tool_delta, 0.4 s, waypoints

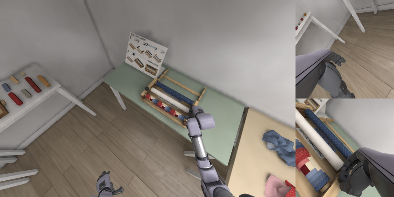R 313 695 238, -1 100 0, 33 0 95, 24, tips 8 25 123, 22 63 124, 5 66 125, -12 42 56, -28 40 51. L -251 844 -181, -2 97 -26, 58 -20 -79, 96, tips 15 12 123, 26 -105 124, 5 -106 125, -16 -106 122, -40 -102 103. Base. Camera 1597, 0 88 47, 100 0 0

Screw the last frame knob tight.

R498501499499500505485t516533487i499488496m500484493r500501500l500501500 L502501500500500500500 B500500500
